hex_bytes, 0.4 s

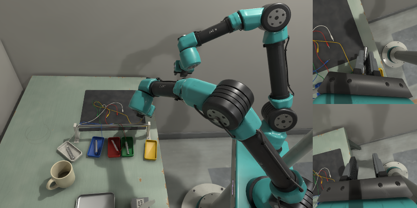R 212 659 917, -4 82 57, 100 1 5, 40. L 38 758 692, 16 83 53, 93 6 -37, 10. Camera 896, 9 71 70, 99 -12 0

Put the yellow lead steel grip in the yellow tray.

80080080080080080093A4B19B75EA8FE7EB647FFF
